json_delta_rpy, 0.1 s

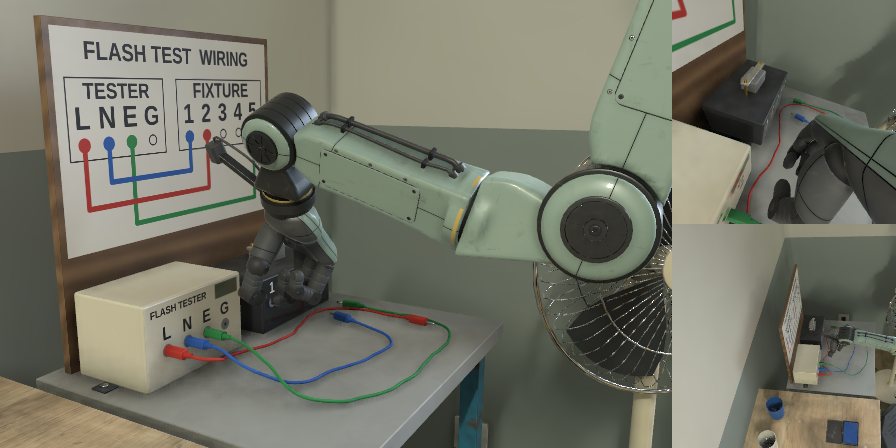R 504 307 952, 11 37 -92, 54 -80 -26, 8, tips 22 37 129, 24 76 131, 8 52 90, -14 48 80. Base. Camera -323 498 1234, 93 -32 -20, -33 -94 0

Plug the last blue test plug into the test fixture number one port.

{"arm": {"position": {"x": 9.5, "y": -19.4, "z": -1.2}, "rotation": {"roll": -1.1, "pitch": -1.5, "yaw": -0.7}}}
